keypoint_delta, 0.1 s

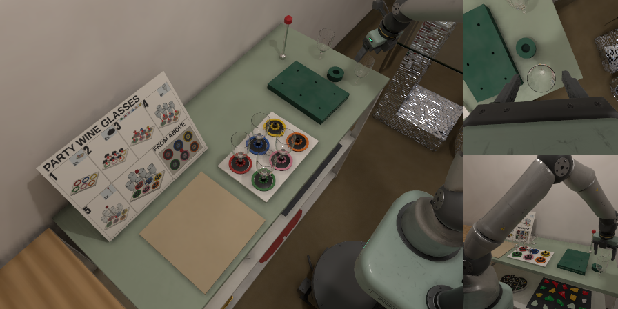R 465 826 917, -13 96 24, 88 0 48, 76. Camera 976, -1 85 53, 100 1 0

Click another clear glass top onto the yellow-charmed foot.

R500509500
